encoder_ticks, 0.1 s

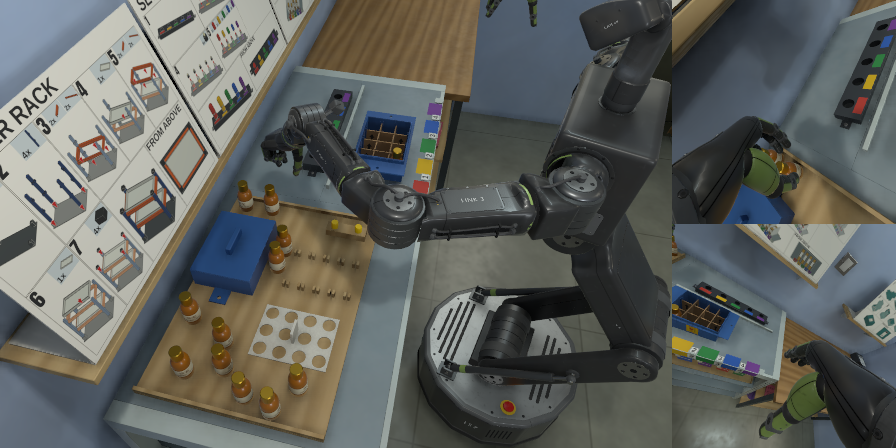R joints 47 100 -1 124 103 -92 33, 314 -373 1167, 0 0 -100, 100 0 0, 96, tips 15 -12 123, 21 106 124, 4 106 125, -13 107 122, -28 104 102. L joints 92 41 -88 73 81 -58 17, 645 223 974, -2 -1 -100, -95 30 1, 37, tips 15 -20 125, 24 -73 126, 6 -73 126, -10 -40 66, -22 -39 59. Torso joints 387. Base. Camera 112 956 1778, 32 -58 -75, -88 -48 0
2582,3185,2040,3459,3223,1000,2428,96,15,-12,123,21,106,124,4,106,125,-13,107,122,-28,104,102,3093,2510,1042,2876,2970,1390,2244,37,15,-20,125,24,-73,126,6,-73,126,-10,-40,66,-22,-39,59,387,0,0,2048

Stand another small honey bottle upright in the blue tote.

2582,3185,2039,3459,3224,1000,2428,96,15,-12,123,21,106,124,4,106,125,-13,107,122,-28,104,102,3070,2493,1061,2765,2994,1411,2160,37,15,-21,125,24,-73,125,6,-73,126,-10,-40,66,-21,-39,59,387,0,0,2048
